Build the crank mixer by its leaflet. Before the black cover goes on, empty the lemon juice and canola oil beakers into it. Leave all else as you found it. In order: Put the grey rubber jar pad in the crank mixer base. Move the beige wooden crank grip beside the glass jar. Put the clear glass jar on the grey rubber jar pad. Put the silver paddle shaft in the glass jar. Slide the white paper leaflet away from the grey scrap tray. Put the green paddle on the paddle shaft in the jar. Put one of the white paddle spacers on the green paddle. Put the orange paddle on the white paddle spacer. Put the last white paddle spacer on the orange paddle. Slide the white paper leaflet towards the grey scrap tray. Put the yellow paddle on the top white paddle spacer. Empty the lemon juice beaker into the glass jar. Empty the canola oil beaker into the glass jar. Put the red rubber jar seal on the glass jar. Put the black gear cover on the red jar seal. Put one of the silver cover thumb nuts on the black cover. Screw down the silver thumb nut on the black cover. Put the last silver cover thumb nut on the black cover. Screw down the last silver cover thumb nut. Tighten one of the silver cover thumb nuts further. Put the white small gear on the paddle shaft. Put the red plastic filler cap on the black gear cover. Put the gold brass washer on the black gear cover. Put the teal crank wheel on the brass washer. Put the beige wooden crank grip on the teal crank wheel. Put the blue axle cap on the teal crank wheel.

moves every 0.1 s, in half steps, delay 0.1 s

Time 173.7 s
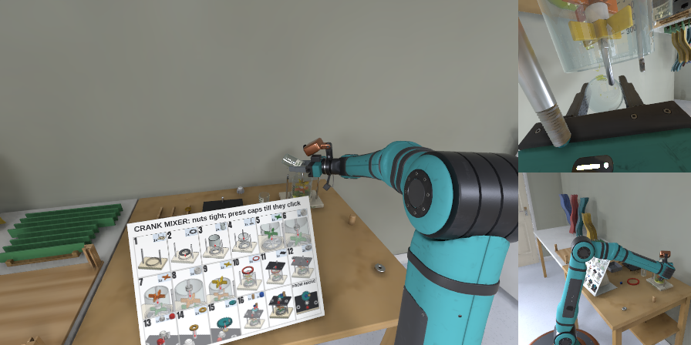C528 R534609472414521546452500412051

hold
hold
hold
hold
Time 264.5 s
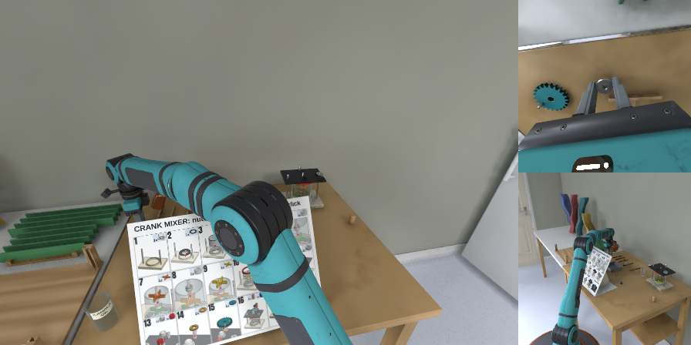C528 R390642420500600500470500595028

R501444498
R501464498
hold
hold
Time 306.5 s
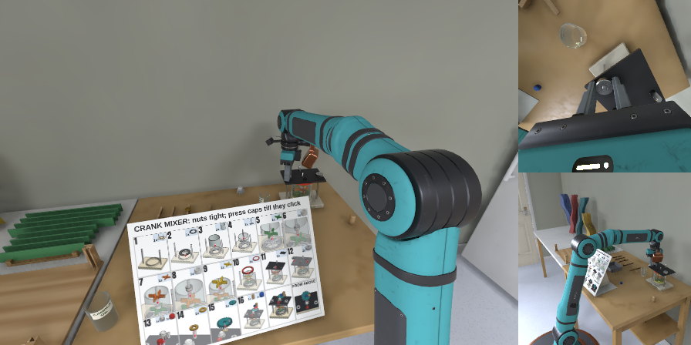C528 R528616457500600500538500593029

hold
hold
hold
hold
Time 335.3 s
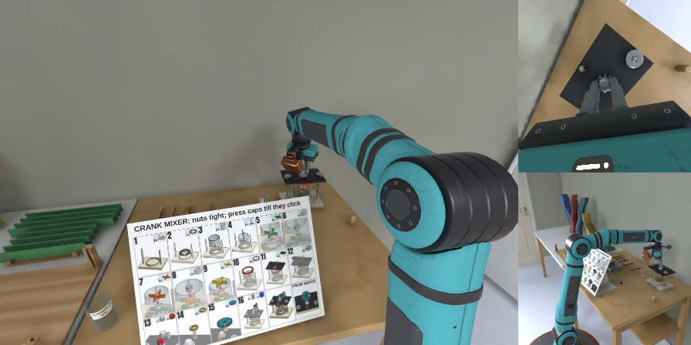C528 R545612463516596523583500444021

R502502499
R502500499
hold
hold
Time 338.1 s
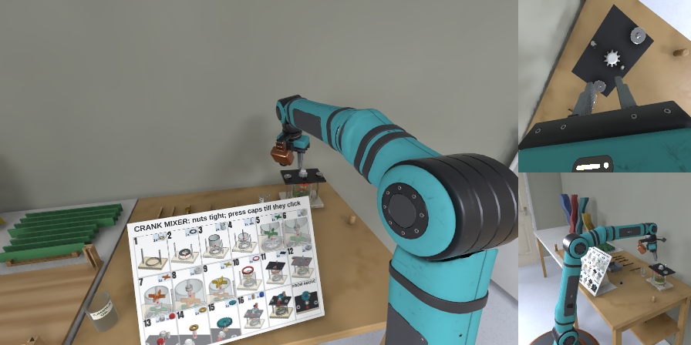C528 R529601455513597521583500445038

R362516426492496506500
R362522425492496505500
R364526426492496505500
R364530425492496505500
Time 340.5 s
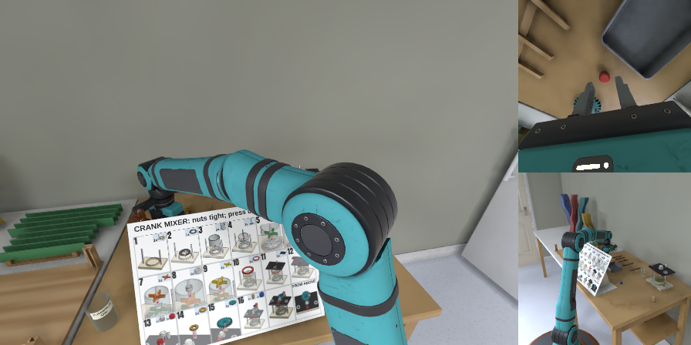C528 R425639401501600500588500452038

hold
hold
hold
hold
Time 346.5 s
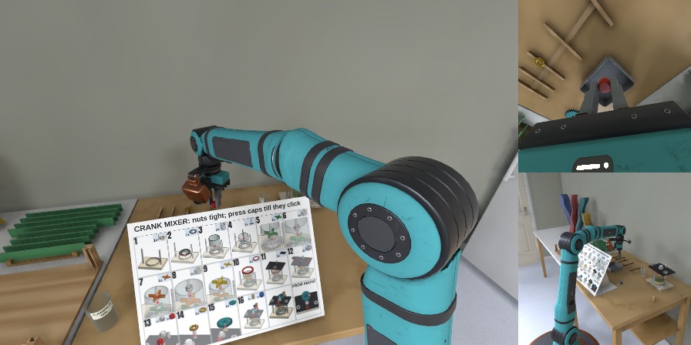C528 R463619418499600500592501462022

R638462559501490497500
R639462560502490499500
R639464560502490499500
R640466561501490497500
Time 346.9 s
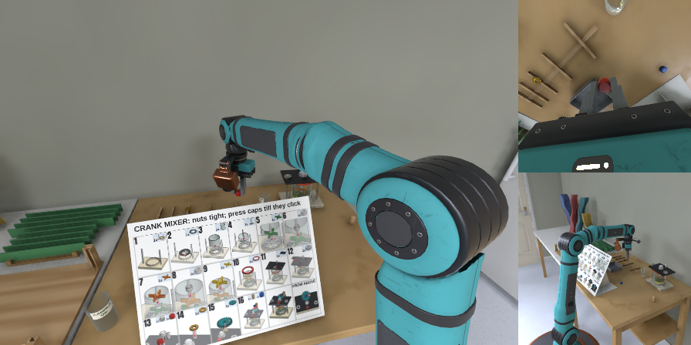C528 R484613427499600500594501467022

R641466560501490497500
R639468560499490498500
R640470560500490500500
R641472561500490500500
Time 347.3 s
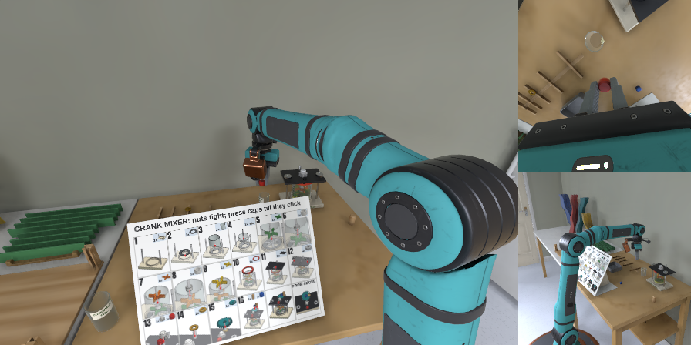C528 R505609437500600500596500472022

R641474560501490498500
R640480560501490498500
R636486559501490498500
R628494554500492498500
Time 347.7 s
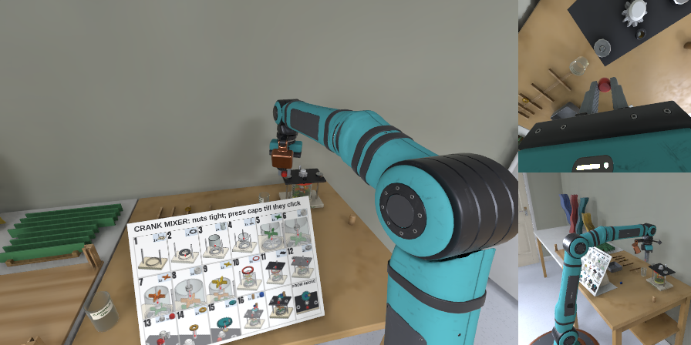C528 R526605446499600500597501477022

R604506545500494500500
R574514532
R542516518502496500500
R522508508502498498500
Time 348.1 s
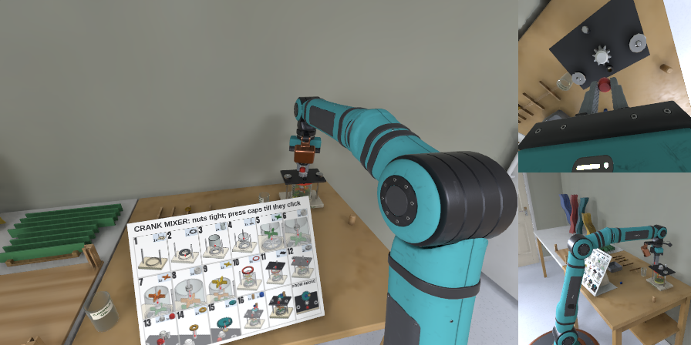C528 R543605454499600500598501481022

hold
hold
hold
hold
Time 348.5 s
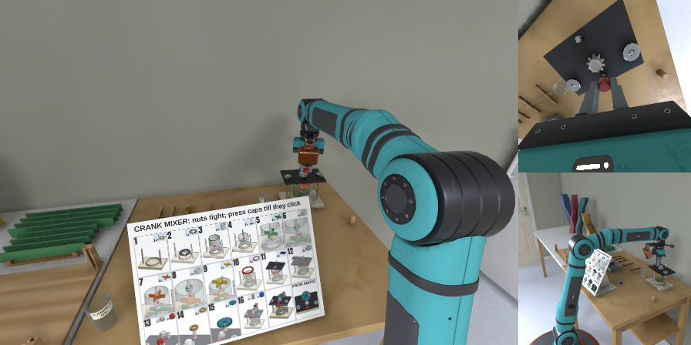C528 R546607455500600500598500482022

hold
hold
R499498496
hold
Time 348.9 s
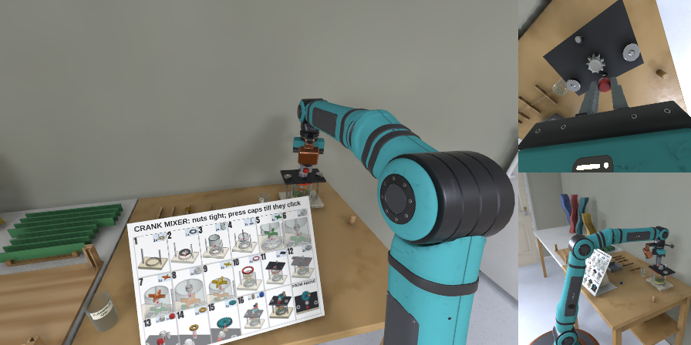C528 R546607455500600500598500482022

hold
R500498498
hold
hold
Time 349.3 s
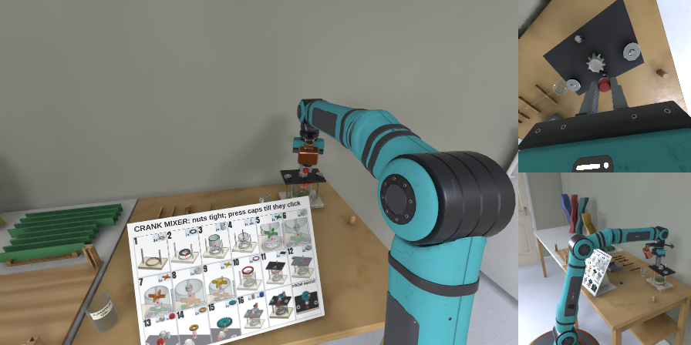C528 R545607455500600500598500482022

hold
hold
R502514498
R502530498
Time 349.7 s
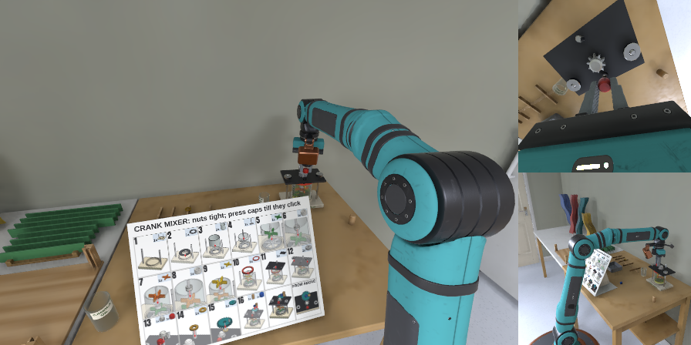C528 R545607455500600500598500482022

R502538498
R502536498
R502530498
R500526498
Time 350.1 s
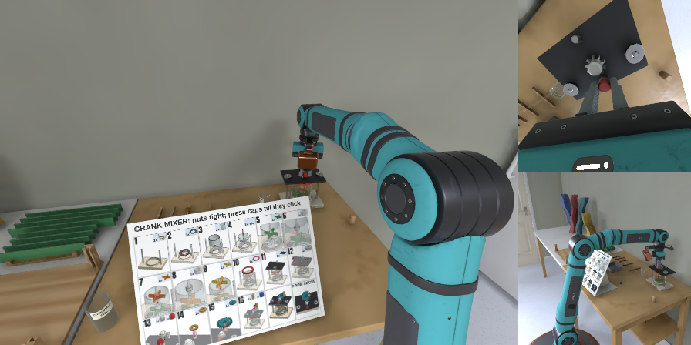C528 R545613455500600500598500482022

R500524500
R500522498
R502516498
hold
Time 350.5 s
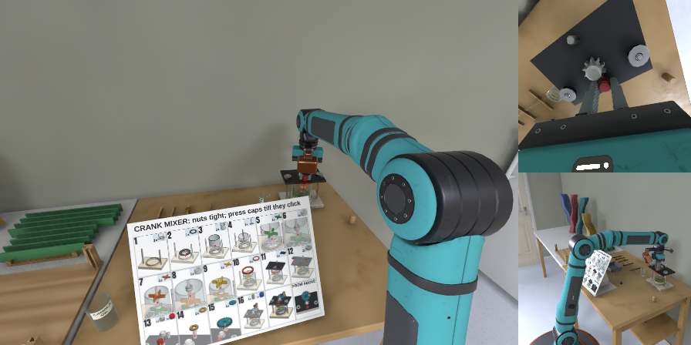C528 R545616455500600500598500482022

hold
hold
hold
hold
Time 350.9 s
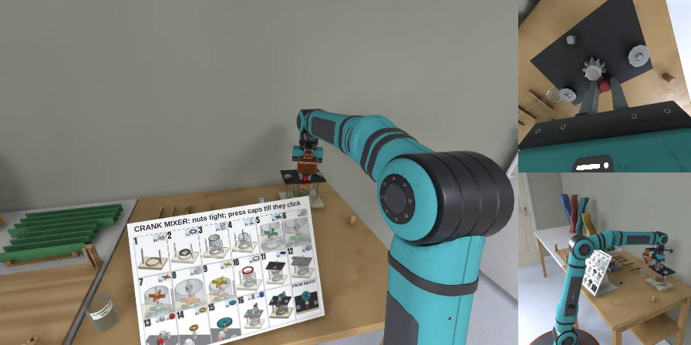C528 R545616455500600501598500482022

hold
hold
hold
hold
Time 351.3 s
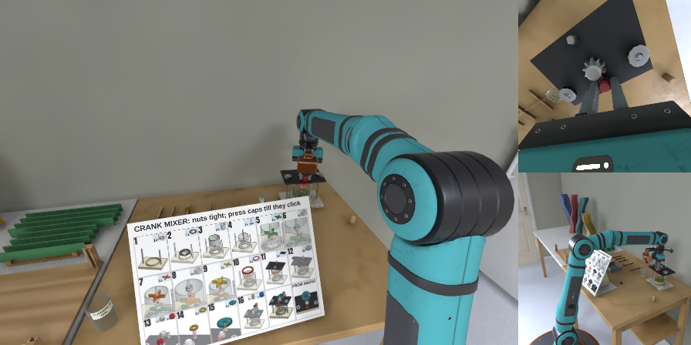C528 R545616455500600501598500482022

hold
hold
hold
hold
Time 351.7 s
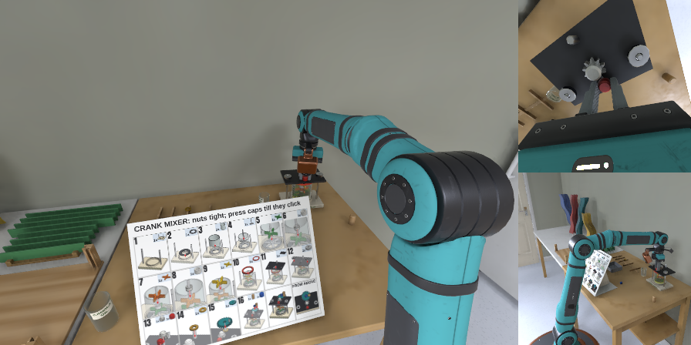C528 R545616455500600501598500482022

hold
R500506498
R500502498
R502500498
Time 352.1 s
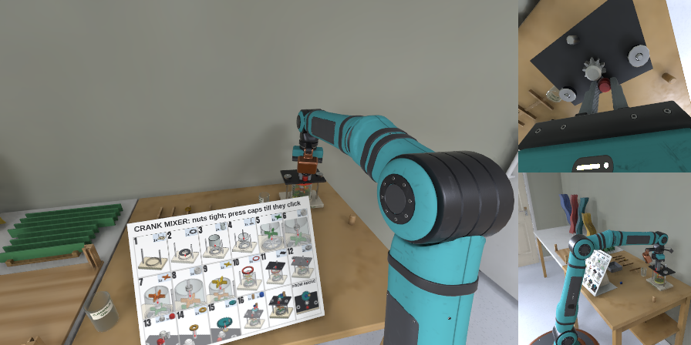C528 R545616455500600500598500482022

hold
hold
hold
R502500498500500500514
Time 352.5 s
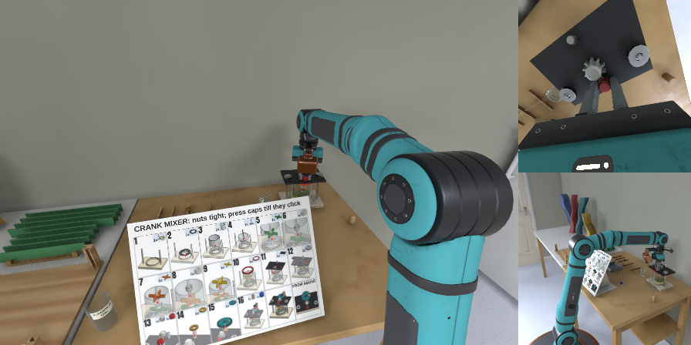C528 R545616455500600500598500482022

R502500498500500500512
hold
hold
hold
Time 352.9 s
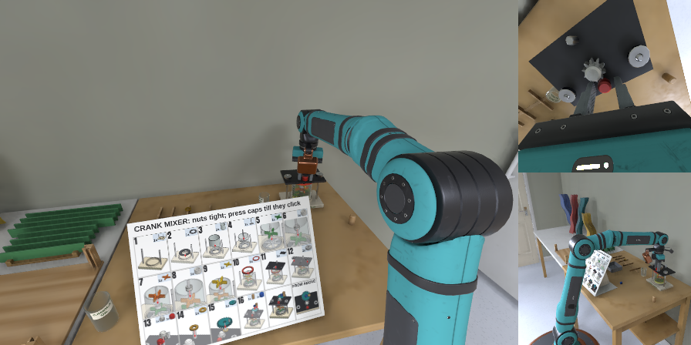C528 R545616455500600500598500482034

hold
hold
hold
hold
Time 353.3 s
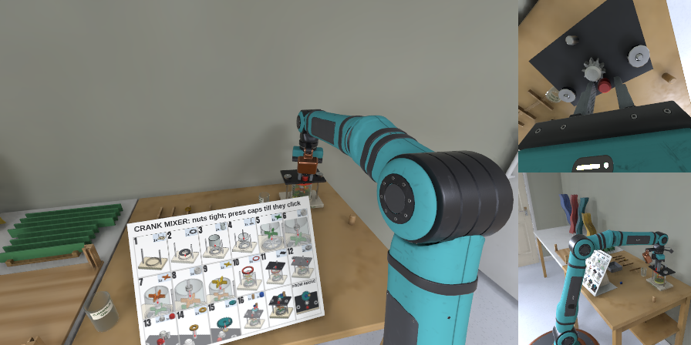C528 R545616455500600500598500482034

hold
hold
hold
hold
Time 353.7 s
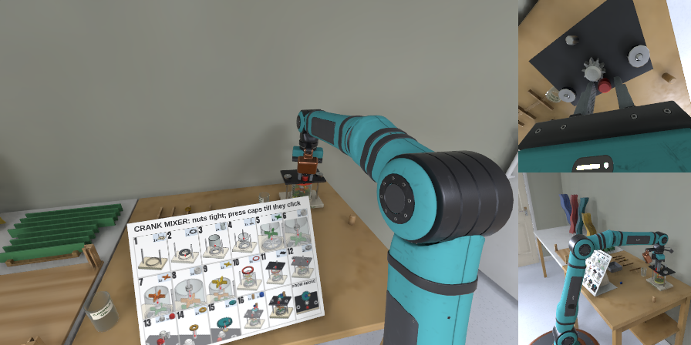C528 R545616455500600500598500482034

R500472498
R500448498
R493430497
R483426497
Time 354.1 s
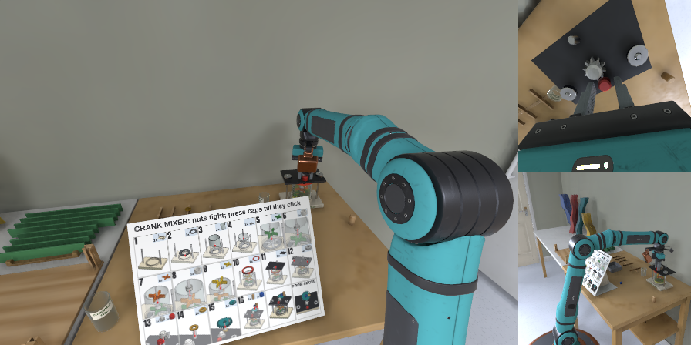C528 R545613455500600500598500482034

R458438494
R429450493500498500500
R399468490
R374484489500498500506
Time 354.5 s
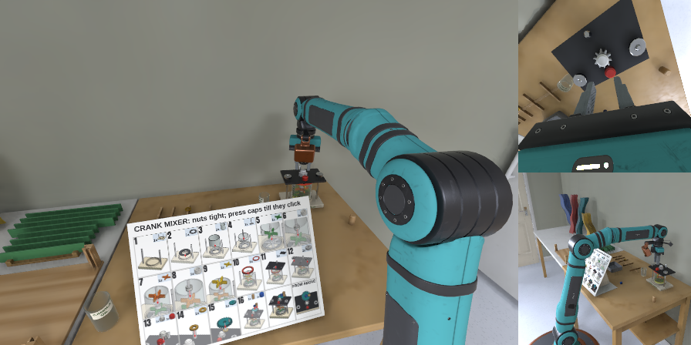C528 R540604454500600500598500482034

R361500486
R355510485500498502500
R356518487
R356524487500498502500
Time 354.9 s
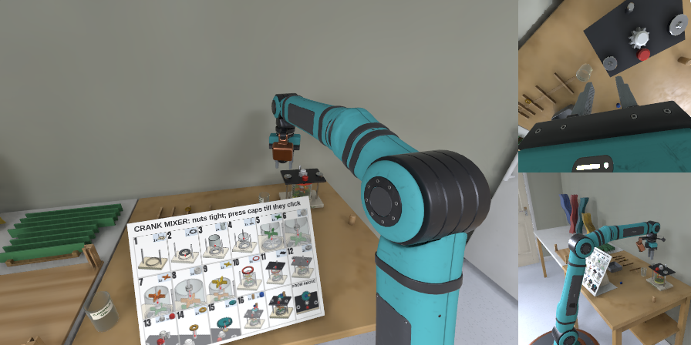C528 R521602453501600500598499483040

R356528486
R356532486500496502500
R356536486
R358538487
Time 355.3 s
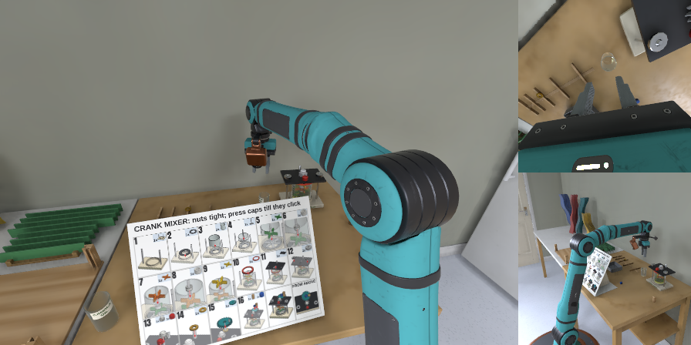C528 R498607451501600500599500484040

R360540486
R360542487
R360544487500498500500
R360546487
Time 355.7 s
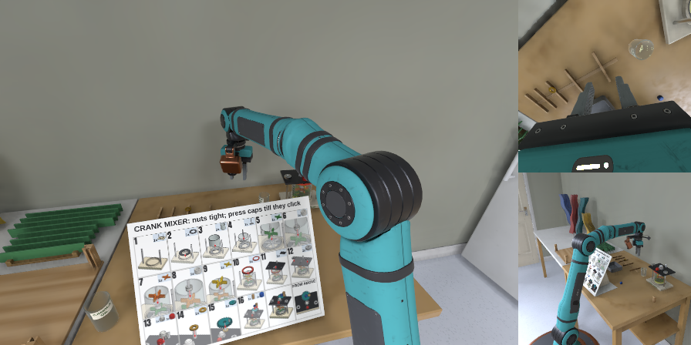C528 R474614449500600500599500485040

R362550487
R364552486500498502500
R364556486
R367558487500496502500
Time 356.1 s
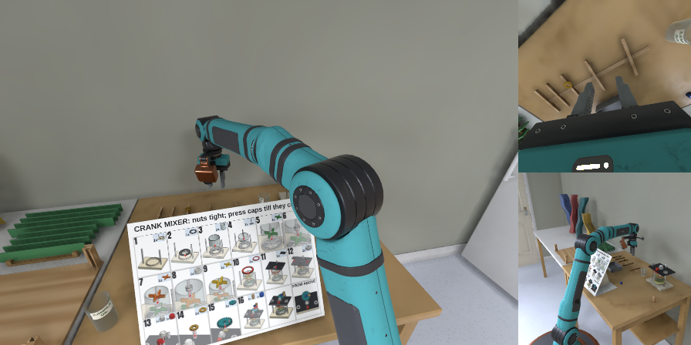C528 R455621448501600500599499485040

R371564488
R379566489
R404564491
R430556491
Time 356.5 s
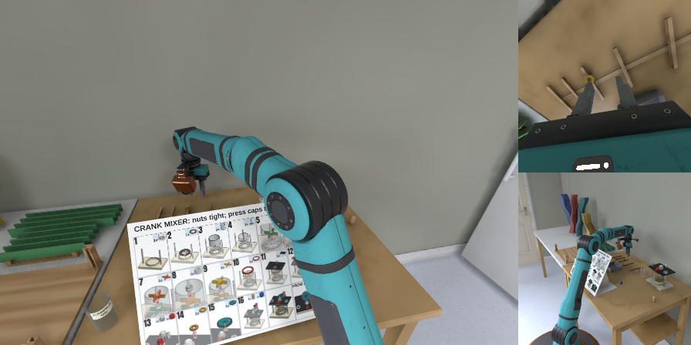C528 R435631447501600500599499487040

R461538495
R481520496
hold
hold
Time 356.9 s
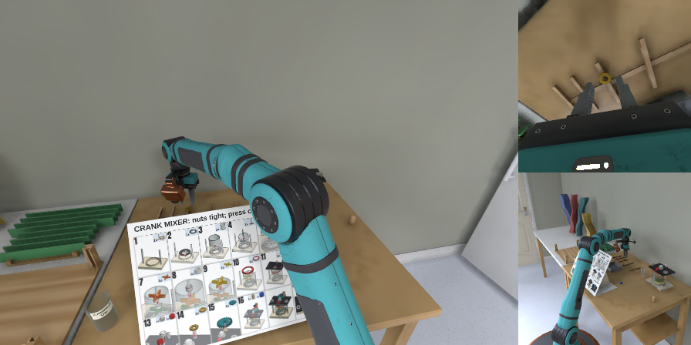C528 R426638446500600500599500487040

hold
hold
hold
R502496498
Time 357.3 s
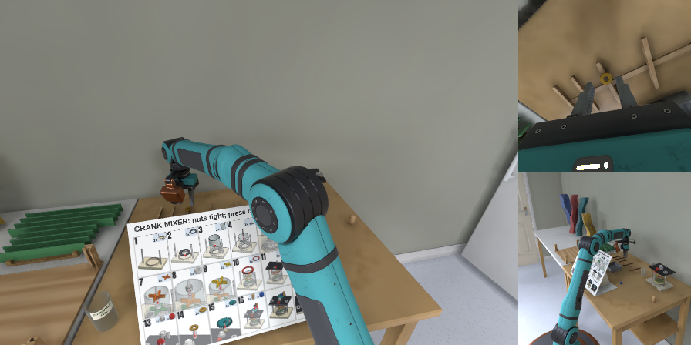C528 R425639446500600500599500487040

hold
hold
hold
hold
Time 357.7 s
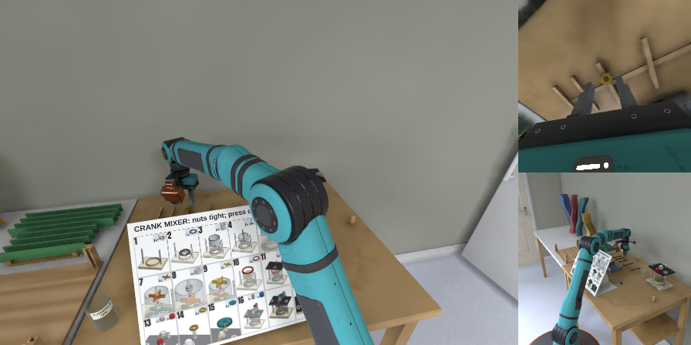C528 R425639446500600500599500487040

hold
hold
hold
hold
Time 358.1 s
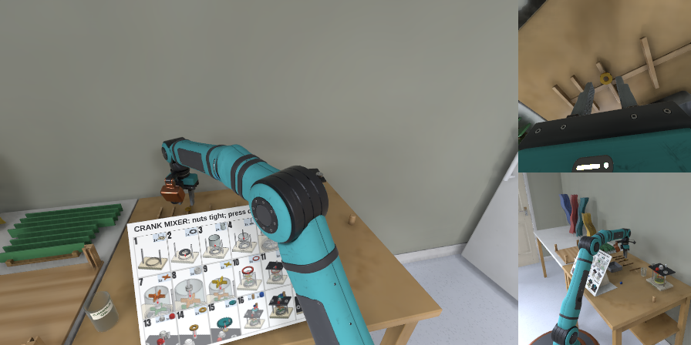C528 R426639446500600500599500487040

hold
hold
hold
hold
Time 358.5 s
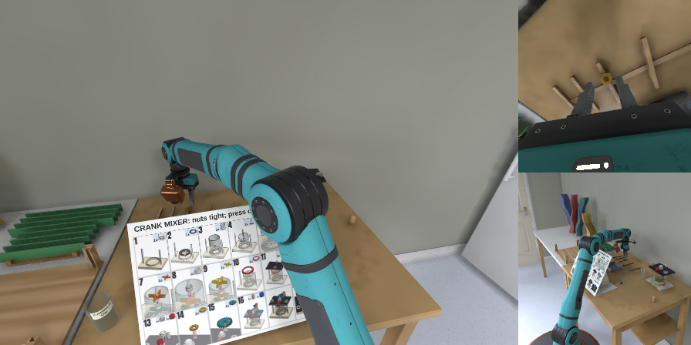C528 R426639446500600500599500487040

R503512496
R505526495
R505536495
R503536496
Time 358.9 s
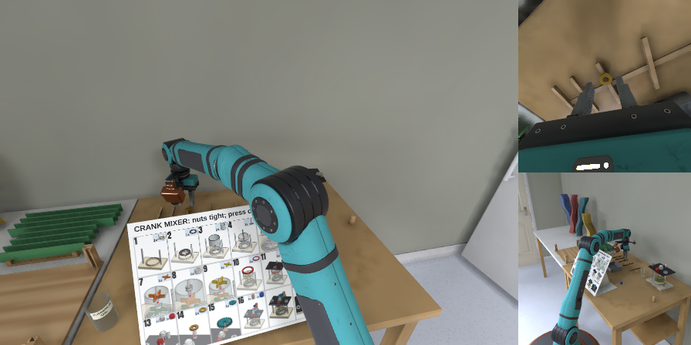C528 R426641446500600500599500487040

R503526496
hold
hold
hold
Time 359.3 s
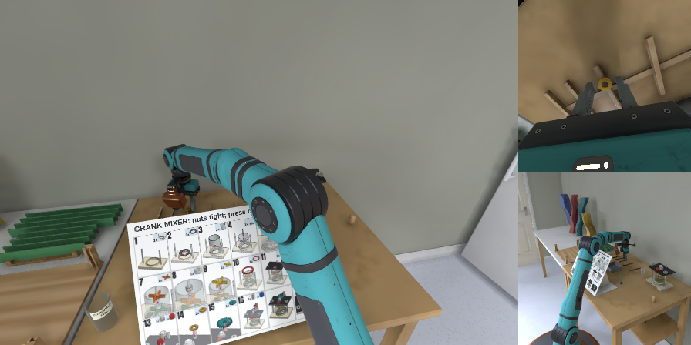C528 R426645445500600500599500487040

R502498498500500500460
hold
hold
hold
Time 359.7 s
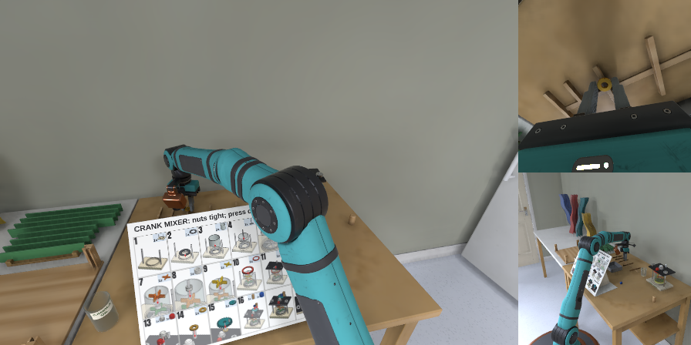C528 R426646445500600500599500487024

R502494498
R502480498
R502462498
R502438498
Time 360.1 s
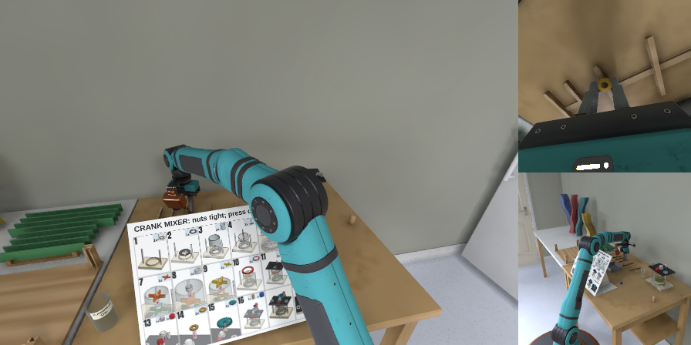C528 R426645445500600500599500487024

R502426500
R502424500
R502436500
R502454498
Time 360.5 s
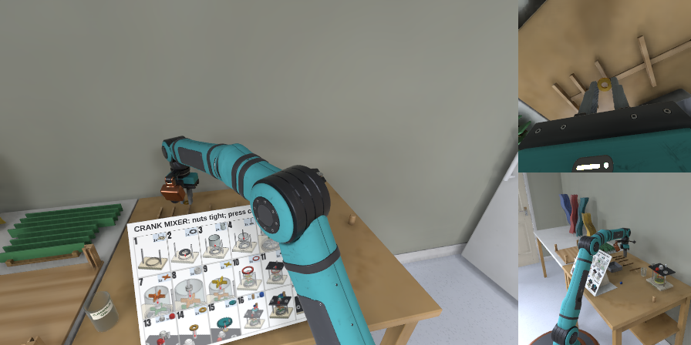C528 R426635445500600500599500487024

hold
hold
hold
hold
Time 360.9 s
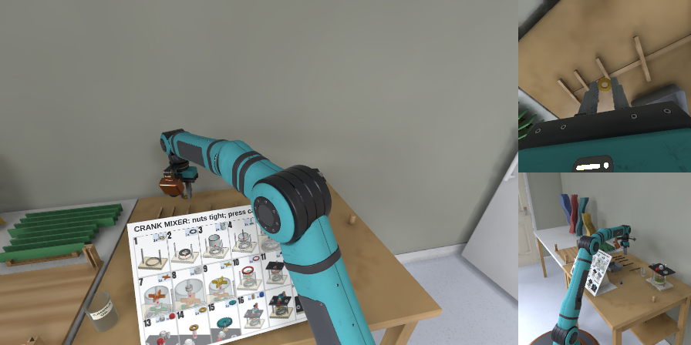C528 R426631445500600500599500487024

hold
hold
hold
hold
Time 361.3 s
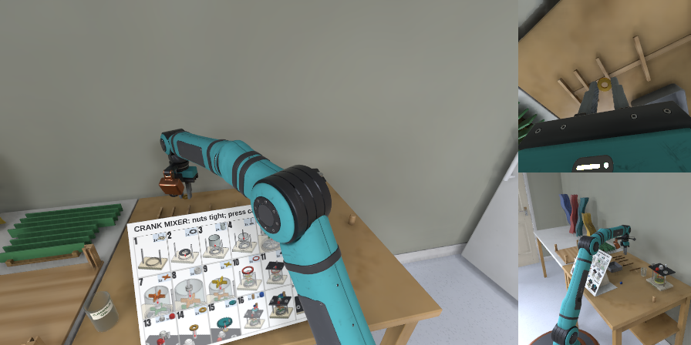C528 R426631445500600500599500487024

hold
hold
hold
hold
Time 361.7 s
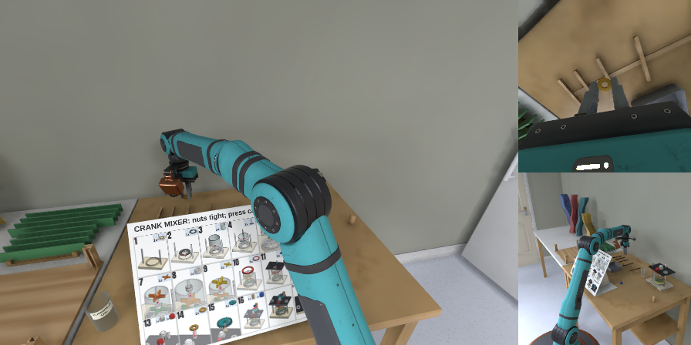C528 R426631445500600500599500487024

hold
R518486502
R539474507
R573460517
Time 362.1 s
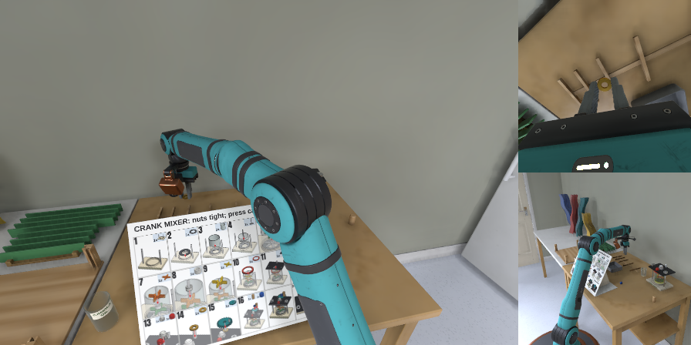C528 R426631445500600500599500487024

R602452523
R623450529500502500500
R637450533
R642450534
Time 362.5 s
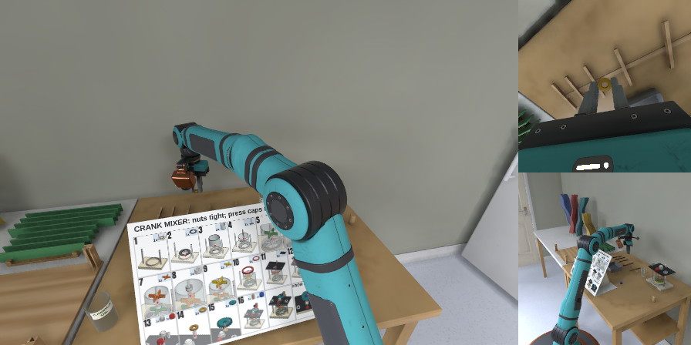C528 R439625449500600500599500487024

R646452535500502500500
R646452535
R646456535500504500500
R646458534
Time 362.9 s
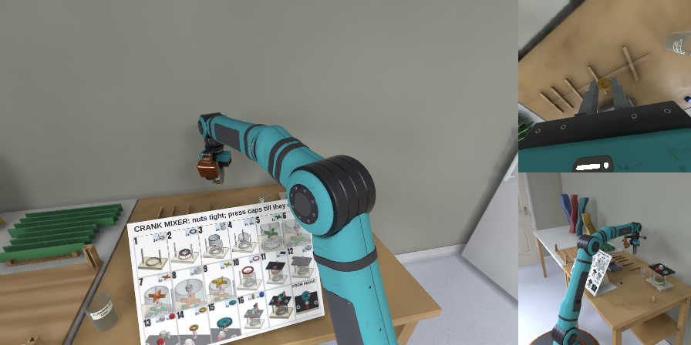C528 R461618454499600500599501486024

R646458534
R649460534
R649460534502502498500
R649460534
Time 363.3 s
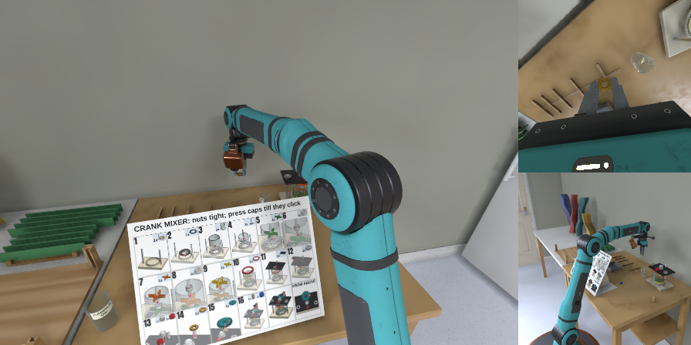C528 R483612460499600500599501485024

R647462534
R647466535500502498500
R649468535
R650472537500502500500
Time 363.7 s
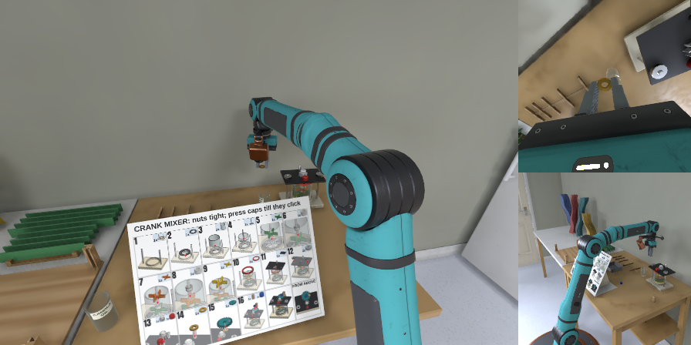C528 R505606465500600500599500484024

R650476534500502500500
R645482533
R635490532500504498500
R610504526
